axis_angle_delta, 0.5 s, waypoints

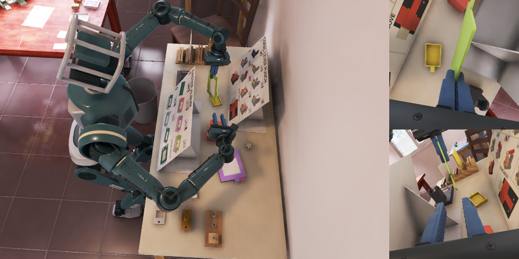R 513 -23 171, -4 99 -16, 96 0 -29, 26. L 508 193 201, -14 -22 -96, -98 -10 17, 2. Base. Camera 335 -819 1354, 5 53 -85, 100 -7 2

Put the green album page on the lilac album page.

right position: 0.0 0.1 0.1; rotation: -0.29 -0.93 0.21 0.4
left position: 1.2 -7.1 -2.5; rotation: 0.19 0.67 -0.72 9.0; gripper: 0.0
base: 0.0 0.0 0.0
